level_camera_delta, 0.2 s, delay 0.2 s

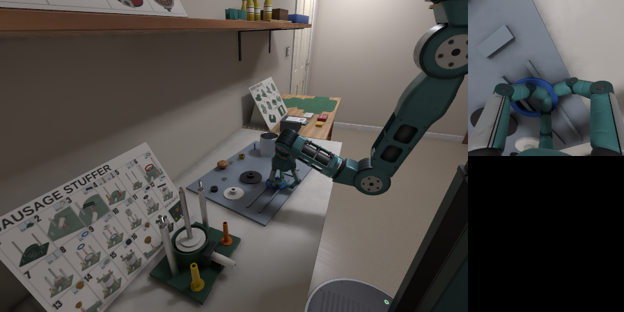R 169 547 746, 0 100 0, -12 0 -99, 7, tips 0 -6 136, 19 11 135, -7 4 137. Base. Camera 1414, -2 47 88, 100 5 0

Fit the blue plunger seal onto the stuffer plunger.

R500493500500500500493t500503498i496498498m505497496
